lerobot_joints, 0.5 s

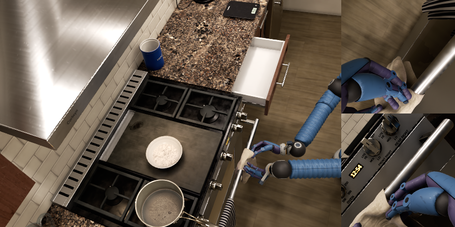R joints 30 10 -36 72 117 57 4, 939 -155 741, 99 16 3, 16 -98 -12, 0, tips 14 37 144, 24 46 142, 6 47 143, -10 42 138. L joints 59 0 -37 42 56 -65 141, 1017 -96 772, 48 -83 -29, 21 -21 95, 0, tips 13 -43 142, 23 -42 142, 6 -49 143, -10 -42 138. Torso joints 367. Camera 1418 565 2310, -9 -61 -79, -92 36 -17
{"right_j1.pos": 30.0, "right_j2.pos": 9.6, "right_j3.pos": -35.6, "right_j4.pos": 72.1, "right_j5.pos": 116.9, "right_j6.pos": 57.5, "right_j7.pos": 3.9, "right_grip.pos": 0, "right_thumb_x.pos": 13.7, "right_thumb_y.pos": 37.4, "right_thumb_z.pos": 143.5, "right_index_x.pos": 23.5, "right_index_y.pos": 46.4, "right_index_z.pos": 142.2, "right_middle_x.pos": 5.5, "right_middle_y.pos": 47.1, "right_middle_z.pos": 143.4, "right_ring_x.pos": -10.2, "right_ring_y.pos": 41.5, "right_ring_z.pos": 137.9, "left_j1.pos": 59.1, "left_j2.pos": 0.0, "left_j3.pos": -37.0, "left_j4.pos": 41.6, "left_j5.pos": 55.7, "left_j6.pos": -65.0, "left_j7.pos": 141.5, "left_grip.pos": 0, "left_thumb_x.pos": 13.2, "left_thumb_y.pos": -42.9, "left_thumb_z.pos": 142.1, "left_index_x.pos": 22.8, "left_index_y.pos": -42.2, "left_index_z.pos": 141.6, "left_middle_x.pos": 6.3, "left_middle_y.pos": -49.4, "left_middle_z.pos": 143.1, "left_ring_x.pos": -10.3, "left_ring_y.pos": -41.9, "left_ring_z.pos": 137.6, "t1.pos": 367.2}

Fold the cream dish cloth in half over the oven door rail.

{"right_j1.pos": 31.3, "right_j2.pos": 12.8, "right_j3.pos": -40.6, "right_j4.pos": 66.2, "right_j5.pos": 103.8, "right_j6.pos": 52.4, "right_j7.pos": 19.5, "right_grip.pos": 0, "right_thumb_x.pos": 16.0, "right_thumb_y.pos": 57.7, "right_thumb_z.pos": 140.5, "right_index_x.pos": 20.6, "right_index_y.pos": 36.5, "right_index_z.pos": 137.3, "right_middle_x.pos": 5.4, "right_middle_y.pos": 39.0, "right_middle_z.pos": 139.1, "right_ring_x.pos": -10.2, "right_ring_y.pos": 41.5, "right_ring_z.pos": 137.9, "left_j1.pos": 59.1, "left_j2.pos": -0.1, "left_j3.pos": -37.0, "left_j4.pos": 41.4, "left_j5.pos": 55.7, "left_j6.pos": -65.0, "left_j7.pos": 141.3, "left_grip.pos": 0, "left_thumb_x.pos": 16.8, "left_thumb_y.pos": -58.9, "left_thumb_z.pos": 139.1, "left_index_x.pos": 20.3, "left_index_y.pos": -34.6, "left_index_z.pos": 137.9, "left_middle_x.pos": 5.7, "left_middle_y.pos": -41.5, "left_middle_z.pos": 139.7, "left_ring_x.pos": -10.3, "left_ring_y.pos": -41.8, "left_ring_z.pos": 137.6, "t1.pos": 367.2}
